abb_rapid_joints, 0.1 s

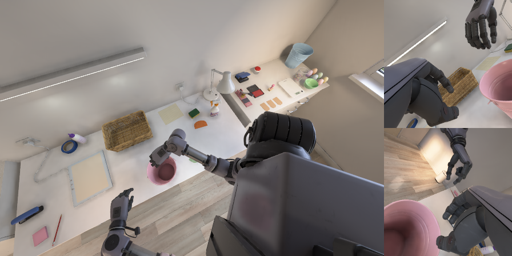R joints -9 -7 114 35 -78 -73, 406 -121 1050, 26 10 -96, 37 91 19, 32, tips 15 24 124, 23 71 125, 5 71 125, -13 71 122, -33 71 110. L joints 0 -1 99 56 -66 -66, 473 92 1050, 25 -39 -89, -47 75 -46, 14, tips 15 -26 124, 22 -67 125, 5 -44 74, -11 -40 66, -27 -38 60. Torso joints 728. Base. Camera 182 -56 1819, 15 -39 -91, -93 -36 0
T_ROB_R: MoveAbsJ [-8.9,-6.6,114.4,34.6,-77.8,-72.6], vmax, fine, tool0;
T_ROB_R: g_MoveTo 32.1;
T_ROB_R: Set_thumb [15.2,23.6,124.4];
T_ROB_R: Set_index [22.6,70.5,125.4];
T_ROB_R: Set_middle [5.0,70.7,125.2];
T_ROB_R: Set_ring [-12.9,70.6,121.8];
T_ROB_R: Set_little [-33.1,71.0,109.6];
T_ROB_L: MoveAbsJ [0.1,-0.5,99.1,56.4,-66.1,-66.3], vmax, fine, tool0;
T_ROB_L: g_MoveTo 13.7;
T_ROB_L: Set_thumb [14.9,-26.4,124.5];
T_ROB_L: Set_index [22.2,-66.7,125.5];
T_ROB_L: Set_middle [5.0,-43.5,74.3];
T_ROB_L: Set_ring [-11.3,-40.1,66.1];
T_ROB_L: Set_little [-27.1,-37.7,59.5];
Set_torso [728.1];
Set_base [0.0,0.0,0.0];

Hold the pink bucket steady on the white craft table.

T_ROB_R: MoveAbsJ [-8.9,-6.6,114.4,34.8,-77.8,-72.6], vmax, fine, tool0;
T_ROB_R: g_MoveTo 32.2;
T_ROB_R: Set_thumb [15.2,23.3,124.4];
T_ROB_R: Set_index [22.6,70.5,124.7];
T_ROB_R: Set_middle [5.0,70.8,125.2];
T_ROB_R: Set_ring [-13.3,70.6,121.8];
T_ROB_R: Set_little [-32.9,70.8,109.6];
T_ROB_L: MoveAbsJ [0.2,-0.6,99.1,56.3,-66.2,-66.3], vmax, fine, tool0;
T_ROB_L: g_MoveTo 13.4;
T_ROB_L: Set_thumb [14.8,-26.5,124.5];
T_ROB_L: Set_index [22.1,-66.8,125.4];
T_ROB_L: Set_middle [5.0,-43.7,74.9];
T_ROB_L: Set_ring [-11.3,-39.3,66.2];
T_ROB_L: Set_little [-27.1,-37.7,59.4];
Set_base [-22.4,-50.6,4.4];
